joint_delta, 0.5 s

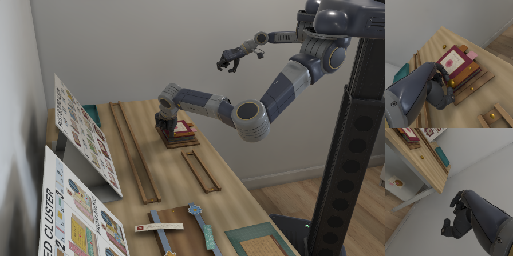R joints 105 75 -101 110 82 -33 -36, 437 -395 141, 33 -17 -93, 83 53 20, 20, tips 16 23 106, 17 72 107, 6 44 74, -10 40 66, -21 39 59. L joints 43 59 -81 68 86 -59 -50, 556 148 31, 0 0 -100, -41 91 0, 6, tips 17 -33 107, 21 -63 108, 6 -45 69, -10 -41 62, -22 -41 56. Torso joints 590. Base. Camera 235 1258 639, 19 -88 -44, -97 -23 4

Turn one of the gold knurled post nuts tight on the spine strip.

R500500500500500500500499t500500500i500500500m500500500r500500500l500499500 L500499498501500498498504t501503499i499497499m500500499r500500500l500500500 B500500500
